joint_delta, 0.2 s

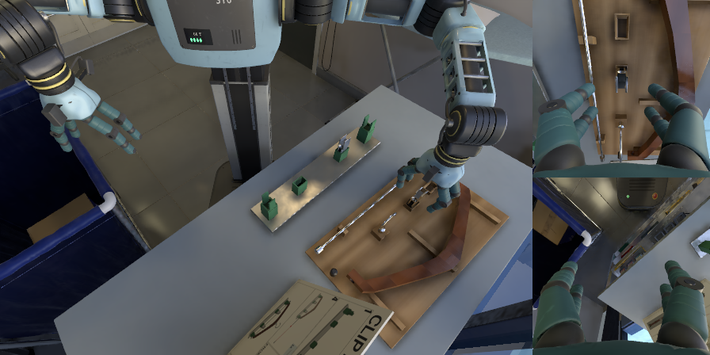R joints 120 49 -105 109 -69 92 147, 435 -182 274, 0 0 -100, 0 100 0, 112, tips 19 -66 131, 19 66 131, -19 66 131, -19 -66 131. L joints 90 88 -101 93 -90 79 48, 411 511 97, 0 0 -100, 74 67 0, 69, tips 19 43 131, 19 -43 131, -19 -42 131, -19 42 131. Torso joints 751. Base. Camera 783 193 682, -56 -8 -83, -8 100 -4

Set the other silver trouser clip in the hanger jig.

L485496491496498472506477t500488500i500512500m500512500r500488500 B500500500
